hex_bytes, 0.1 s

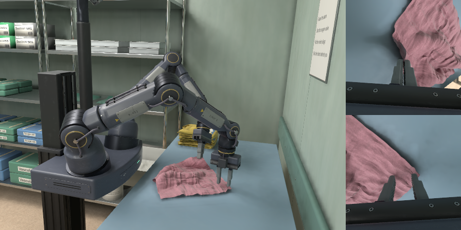R 223 535 1068, -1 100 0, 88 0 -47, 32. L 143 507 1265, -12 88 -46, -55 -44 -71, 2. Base. Camera 1409, 1 24 97, 100 -3 0

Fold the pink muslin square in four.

7FD7F381D800800800AF9800800800800800800F3A800800800
